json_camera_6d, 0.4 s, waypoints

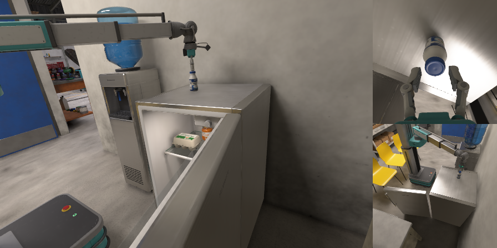R 33 -302 997, 10 93 34, 3 34 -94, 41. Camera 1036, -10 -93 -34
{"arm": {"position": [0.033, -0.302, 0.997], "rotation": [0.994, -0.106, -0.005, 0.032, 0.342, -0.939], "gripper": 0.041}}

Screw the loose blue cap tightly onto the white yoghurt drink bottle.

{"arm": {"position": [0.033, -0.304, 0.996], "rotation": [0.994, -0.106, -0.005, 0.032, 0.342, -0.939], "gripper": 0.040}}
